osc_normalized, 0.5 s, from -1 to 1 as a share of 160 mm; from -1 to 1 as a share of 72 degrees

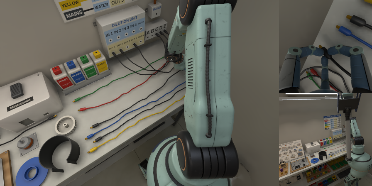R 378 -390 49, -3 -61 -79, 3 79 -61, 13, tips 0 -14 130, 14 6 132, -13 6 132. Base. Head -32 58. Camera 28 174 695, 45 -28 -85, -53 -85 0

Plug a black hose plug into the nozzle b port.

[0.176, 0.047, 0.269, -0.086, 0.045, 0.220, 0.99, 0.000, 0.000, 0.000, -0.008, 0.006, -0.005, 0.006, 0.006, -0.006, 0.000, 0.000, 0.000, 0.000, 0.000]
